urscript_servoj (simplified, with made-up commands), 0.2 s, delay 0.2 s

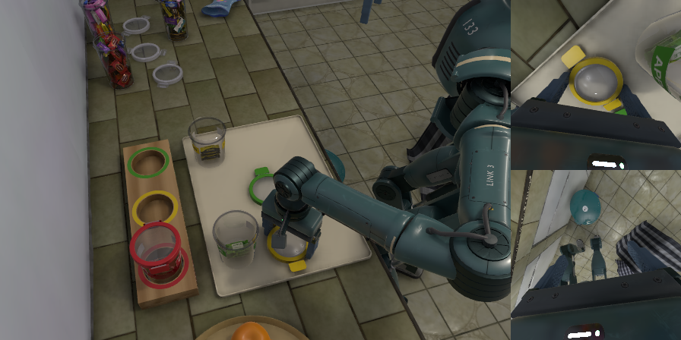R joints 109 52 -90 120 -72 97 -111, 371 -190 194, 0 0 -100, 0 -100 0, 110. L joints 92 102 -104 116 -96 80 -80, 292 484 18, -1 1 -100, 100 -8 -1, 92. Torso joints 373. Base. Camera 146 897 772, 31 -56 -77, -88 -48 0
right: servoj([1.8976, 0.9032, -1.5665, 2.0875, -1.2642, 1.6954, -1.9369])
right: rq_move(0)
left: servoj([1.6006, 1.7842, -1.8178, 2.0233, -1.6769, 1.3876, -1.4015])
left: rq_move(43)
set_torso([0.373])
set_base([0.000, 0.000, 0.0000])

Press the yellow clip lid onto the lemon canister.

right: servoj([1.8969, 0.9033, -1.5669, 2.0862, -1.2647, 1.6952, -1.9383])
left: servoj([1.6503, 1.7505, -1.6653, 2.0488, -1.5943, 1.5727, -1.3532])
left: rq_move(65)
set_base([0.000, 0.000, -0.0002])
